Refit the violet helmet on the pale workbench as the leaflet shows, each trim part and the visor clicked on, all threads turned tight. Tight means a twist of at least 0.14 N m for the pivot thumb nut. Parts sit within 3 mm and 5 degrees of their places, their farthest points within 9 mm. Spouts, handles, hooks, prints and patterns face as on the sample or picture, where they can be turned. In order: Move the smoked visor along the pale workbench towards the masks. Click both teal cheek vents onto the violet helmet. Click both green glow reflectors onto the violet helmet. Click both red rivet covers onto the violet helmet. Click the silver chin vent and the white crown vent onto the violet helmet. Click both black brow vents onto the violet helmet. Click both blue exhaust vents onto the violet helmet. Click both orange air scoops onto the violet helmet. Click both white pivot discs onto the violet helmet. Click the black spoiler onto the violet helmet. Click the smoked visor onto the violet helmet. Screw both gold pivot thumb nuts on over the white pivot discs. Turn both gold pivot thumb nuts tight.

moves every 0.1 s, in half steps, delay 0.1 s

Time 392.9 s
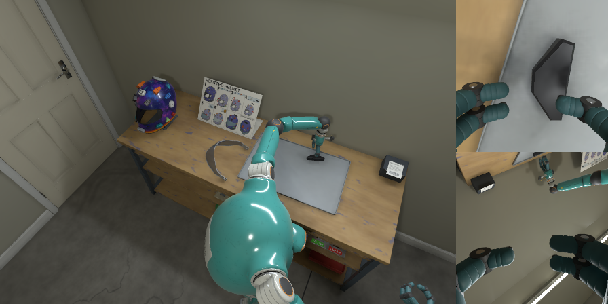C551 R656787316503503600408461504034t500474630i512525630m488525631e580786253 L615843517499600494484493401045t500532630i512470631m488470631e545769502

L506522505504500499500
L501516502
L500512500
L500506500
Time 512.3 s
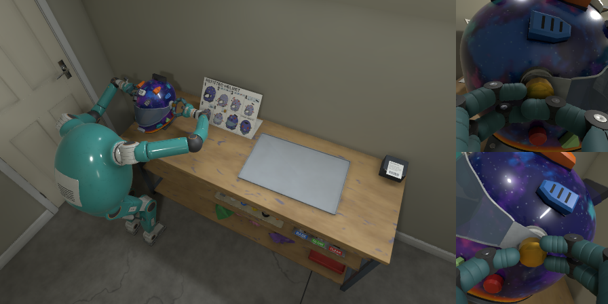C551 R396802591414498552543442569021t500479629i512515630m488519631e438781490 L334805627586501449450490414000t500499621i512487631m488496628e249828595

R499498498500500500500 L499498496500500500500t500493497i500525486m500515490
Rt500510496m500488494 Lt500494497i500525485m500515490
Lt500494498i500524486m500514490
R497498499t500511495i500493496m500487493 Li500523486m500514490
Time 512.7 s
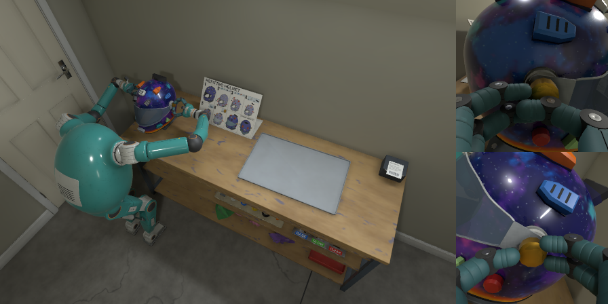C551 R396802591414499551542441569021t500479629i512515630m488519631e438781490 L335805628587500450450490414000t500495619i512491631m488500628e249828595

Lt500494498i500524485
Rt500512495i500492496m500486493 Lt500496499i500522487m500513491
R497498499495500504500 Lt500499501i500520489m500510493
R497500499476500512500t500513494i500491495m500486492 Lt500502504i500517491m500507495
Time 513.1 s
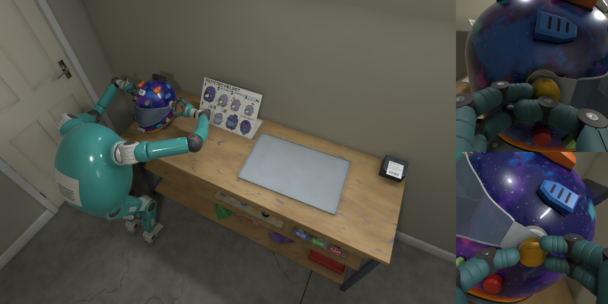C551 R396802591414499551543442569021t500480629i512515630m488519631e438781490 L335805628587500450451490414000t500493620i512493632m488502629e249828595

R496500499460502521500 Lt500505505i500514493m500504497
R496502501455502525500t500514493m500485491 Lt500508507i500511495m500502498
R496504501459500521500 Lt500510508i500508497m500499500
R496506501475500512500t500516492i500491495m500482491
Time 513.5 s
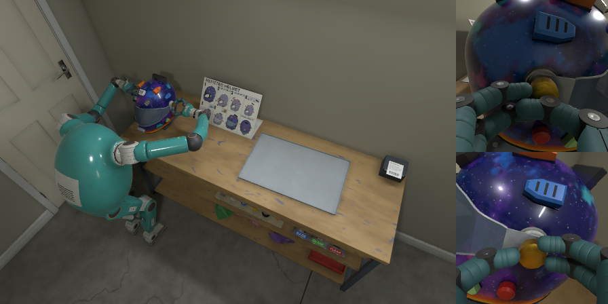C551 R396802591415500552549468581019t500480629i512513629m488519630e438779490 L334805628587500450451490414000t500495621i512492633m488501630e249828595

hold
Rt500513495i500495497m500484493 Lt500508507
Rt500510496i500497498m500486494
Rt500507497i500499499m500488495
Rt500505499i500501500m500490497
Rt500502500i500503501m500492498
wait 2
R496504499 L497496490
R497500497500500500500t500501500i500501500m500497499 L494496489t500511507i500506496m500496499
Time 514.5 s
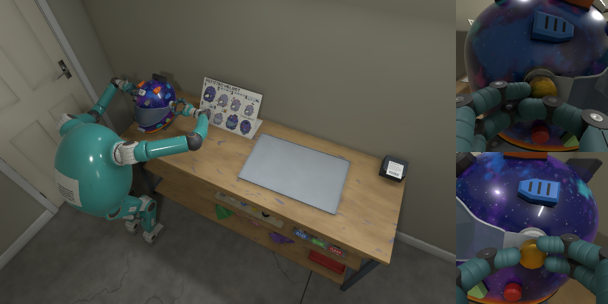C551 R396801591415500552551475583019t500480629i512512630m488519630e438778490 L334805628587501450450490414000t500497622i512491634m488500631e249828595

R497498497t500499500m500501500 L494496489502502499500t500520508i500495497m500486500
Rt500498500i500502500m500502500 Lt500524507i500486497m500476500
Rt500496500i500503500m500503500 Lt500524506i500486496m500480499
Rt500495500i500504500m500504500 Lt500521504i500487497m500484499
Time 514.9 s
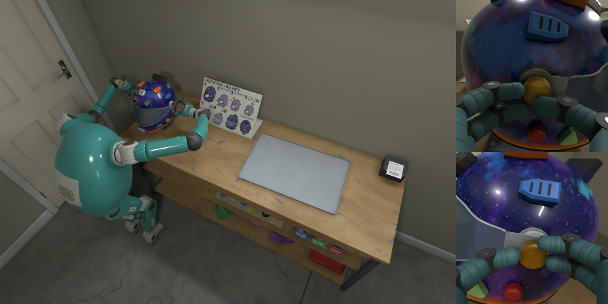C551 R396801591415501552551475583020t500480629i512513630m488521630e438777489 L333805627586501449450491414006t500510627i512485633m488489631e248828595

Rt500493500i500512500m500508500 L501500497t500518504i500493499
R500500500504500499500t500495500m500508500 L501500497495500504500t500516504i500498500
R502504499521498487500m500505500 L499498496470498518500t500502500
R504506499542496474500m500499500 L494494494443498533500t500496498
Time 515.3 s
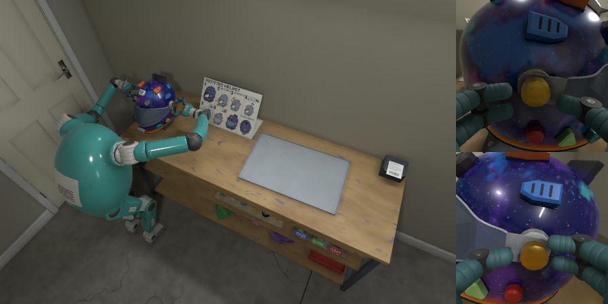C551 R396801590415500552550472582037t500473629i512524630m488528630e438778489 L333805626586501449450486415043t500534631i512473630m488474630e248828595

R504508501552496471500 L491494490430496539500t500494498
R504508501550496472500 L491494490432496536500t500496499
R502504499530498482500 L494496495457498522500
R502502499511500494500
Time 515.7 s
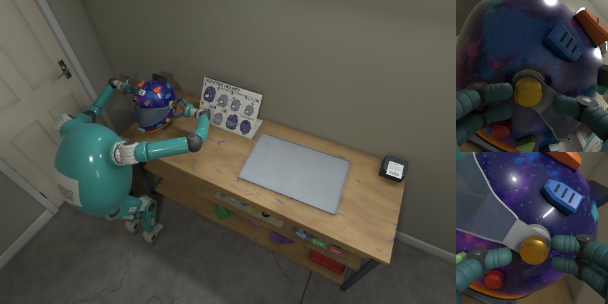C551 R397803590413501549538436567038t500472629i512526630m488527630e438781490 L331803625587500451462437433037t500528629i512474630m488473630e242827594

L500500500498500501500
R500500500
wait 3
R498500501
hold
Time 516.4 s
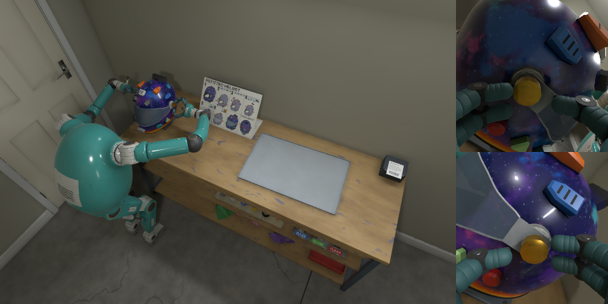C551 R397803590413500549537435566037t500472629i512526630m488526630e438782490 L331803625587499451463434434037t500528629i512474630m488473630e241827594

hold
hold
R498498501 L499498498
L501496497501502497500
R496500501 L504496499
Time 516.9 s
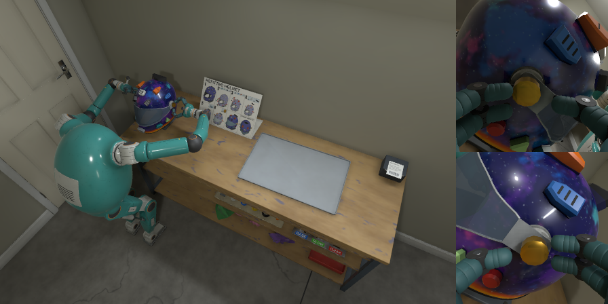C551 R396803590413500549537435566037t500472629i512526630m488526630e438782490 L331803624587499451462435434037t500528629i512474630m488473630e241827594

R497500503 L508498498
R495500504 L508500498
R495500504 L508500498
hold
